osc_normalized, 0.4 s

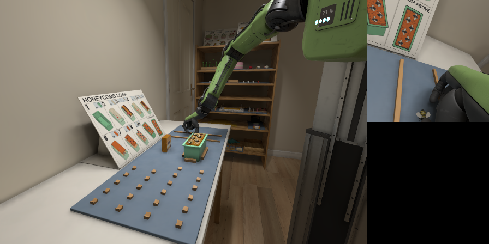R 206 -580 22, 4 0 -100, 38 -93 2, 17, tips 17 25 106, 17 69 107, 7 44 74, -10 40 66. Base. Camera 604 262 330, -38 -89 -25, -92 39 -1

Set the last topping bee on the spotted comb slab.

[0.001, 0.006, -0.083, 0.008, -0.011, 0.001, 0.65, 0.000, 0.000, 0.000, 0.000, 0.000, 0.000, 0.000, 0.000, 0.000, 0.000, 0.000, 0.000, 0.000, 0.000, 0.000]
